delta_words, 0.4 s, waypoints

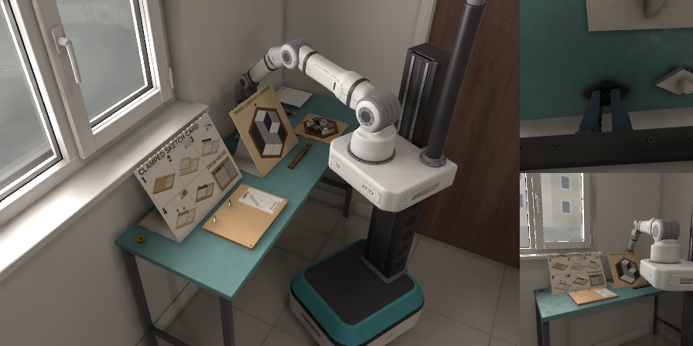R -71 1206 1870, -7 100 3, -50 0 -87, 10. Base. Camera 1231, -1 63 78, 100 1 0

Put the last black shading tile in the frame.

R right 12 up 37 away 7 ccw 3 close 10
